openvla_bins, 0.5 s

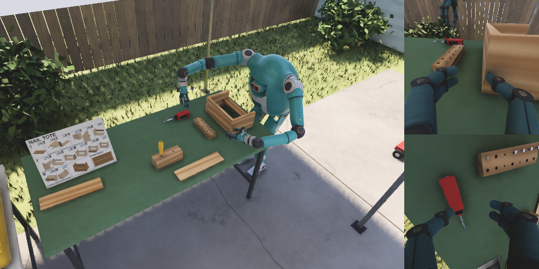R -135 -222 2019, 2 90 43, 41 38 -83, 66, tips 0 -42 146, 12 41 146, -12 40 147. L 206 -22 1923, -65 -34 68, 76 -39 53, 50, tips 0 34 145, 12 -33 146, -12 -33 146. Base. Camera 1359, 5 -73 -68

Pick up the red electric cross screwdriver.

106 147 154 165 81 149 132 128 128 128 128 128 128 128 128 128 128 128 128 128 128 128 102 128 128 128 128 128 128 128 128 128 128 128 128
